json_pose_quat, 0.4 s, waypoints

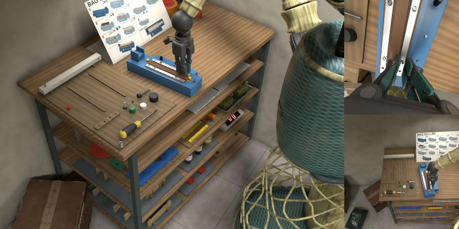R 528 -364 83, -4 3 -100, -64 -77 0, 15. Base. Camera 601 1130 1276, -1 -71 -70, -100 1 0
{"arm": {"position": [0.528, -0.364, 0.083], "rotation": [0.009, -0.940, 0.340, 0.024], "gripper": 0.015}, "base": [0.000, 0.000, 0.000]}

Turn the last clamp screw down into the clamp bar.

{"arm": {"position": [0.526, -0.367, 0.082], "rotation": [0.002, -0.998, 0.061, 0.025]}}
